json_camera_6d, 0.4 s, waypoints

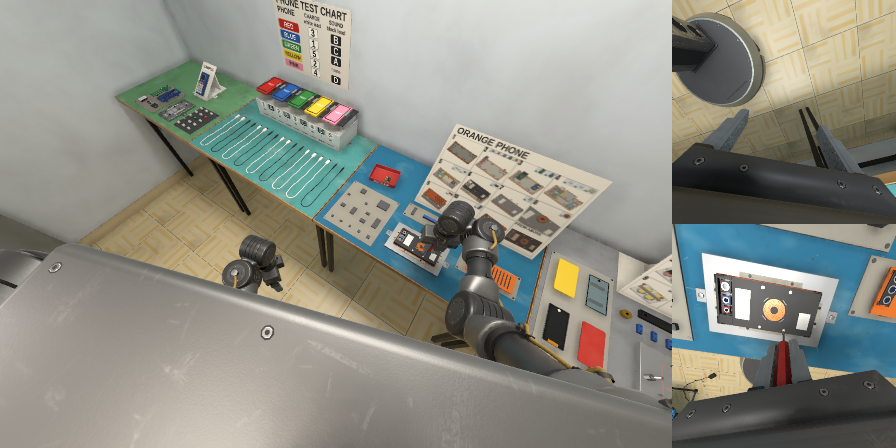R 332 89 813, 0 51 86, 98 18 -11, 16. L -211 178 799, 0 51 86, -38 -80 47, 94. Base. Camera 841, 0 -51 -86
{"right": {"position": [0.332, 0.089, 0.813], "rotation": [0.214, -0.838, 0.503, 0.977, 0.185, -0.108], "gripper": 0.016}, "left": {"position": [-0.211, 0.178, 0.799], "rotation": [-0.926, 0.326, -0.193, -0.379, -0.795, 0.473], "gripper": 0.094}, "base": [0.000, 0.000, 0.000]}

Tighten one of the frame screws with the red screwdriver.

{"right": {"position": [0.332, 0.093, 0.819], "rotation": [0.007, -0.857, 0.515, 1.000, 0.008, 0.000], "gripper": 0.000}, "left": {"position": [-0.211, 0.178, 0.800], "rotation": [-0.926, 0.325, -0.193, -0.379, -0.795, 0.473], "gripper": 0.094}, "base": [0.000, 0.000, 0.000]}
